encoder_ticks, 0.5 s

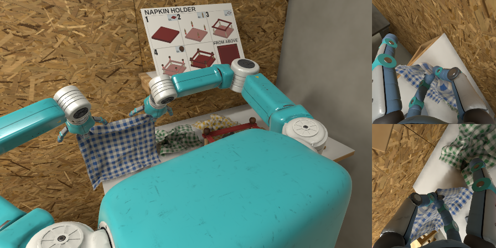R joints 102 41 -72 109 59 -94 -73, 530 -78 217, 72 -7 -69, -64 29 -71, 0, tips 0 -1 121, 75 0 122, 0 7 123, -75 0 122. L joints 92 58 -65 111 -116 81 77, 560 164 214, 67 -7 -74, 74 7 67, 0, tips 0 6 123, 76 0 122, 0 -7 123, -75 0 122. Torso joints 376. Base. Camera -210 213 603, 75 -45 -49, -53 -85 -4
3210,2512,1225,3285,2721,979,1214,0,0,-1,121,75,0,122,0,7,123,-75,0,122,3094,2705,1310,3306,732,2964,2925,0,0,6,123,76,0,122,0,-7,123,-75,0,122,376,0,0,2048

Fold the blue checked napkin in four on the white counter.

3163,2495,1181,3239,2622,1035,1234,0,0,31,87,76,0,122,0,-37,65,-75,0,122,3055,2669,1274,3249,648,2895,2939,0,0,-31,86,76,0,122,0,36,65,-75,0,122,376,0,0,2048
